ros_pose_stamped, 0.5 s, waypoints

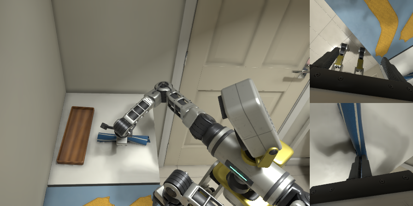R 213 -532 43, -30 -35 -89, -58 -68 45, 5. L 400 -53 252, 0 0 -100, 0 -100 0, 110. Base. Camera 771 169 1170, -52 -49 -70, -74 66 9
right_pose: {position: {x: 0.2135, y: -0.5323, z: 0.0433}, orientation: {x: 0.912, y: -0.336, z: -0.081, w: 0.219}}
right_gripper: {position: 0.0049}
left_pose: {position: {x: 0.4001, y: -0.0534, z: 0.2518}, orientation: {x: 1.000, y: 0.000, z: 0.000, w: 0.000}}
left_gripper: {position: 0.1100}
base: {forward: 0.0000, left: 0.0000, turn_left: 0.000}

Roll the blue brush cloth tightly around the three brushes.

right_pose: {position: {x: 0.2241, y: -0.5194, z: 0.0198}, orientation: {x: 0.877, y: -0.323, z: -0.123, w: 0.334}}
right_gripper: {position: 0.0000}
left_pose: {position: {x: 0.4002, y: -0.0537, z: 0.2519}, orientation: {x: 1.000, y: 0.000, z: 0.000, w: 0.000}}
base: {forward: -0.0002, left: 0.0000, turn_left: 0.000}
